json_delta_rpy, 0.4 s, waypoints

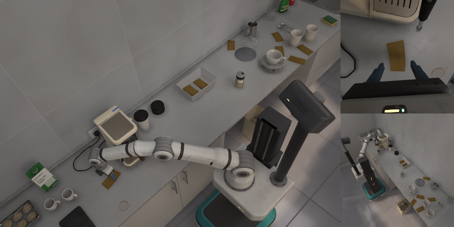R 576 -524 67, 0 0 -100, -26 96 0, 74. Base. Camera 647 333 1534, -33 -50 -80, -75 66 -11

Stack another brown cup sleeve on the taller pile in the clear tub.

{"arm": {"position": {"x": -0.3, "y": -0.7, "z": -50.4}, "rotation": {"roll": 0.4, "pitch": -0.3, "yaw": -0.5}}, "base": {"forward": 0.2, "left": 0.0, "turn_left": 0.0}}
